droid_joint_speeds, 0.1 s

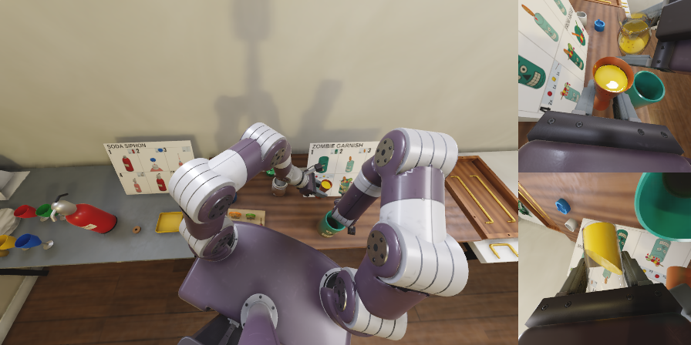R joints -11 26 32 132 31 -57 -47, 423 -218 198, 69 -31 -66, -24 76 -61, 59. L joints -20 15 69 76 -67 -44 -156, 420 -100 184, 24 -78 -58, -95 -30 2, 34. Torso joints 857. Base. Camera 6 26 859, 49 21 -84, 38 -92 0

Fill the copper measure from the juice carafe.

[0.46, 0.27, 0.04, -0.30, -0.11, -0.07, 0.52, 0.48, -0.11, -0.14, -0.12, 0.18, -0.28, -0.06, 0.20, 0.75, 0.001, 0.000, 0.000, 0.00]
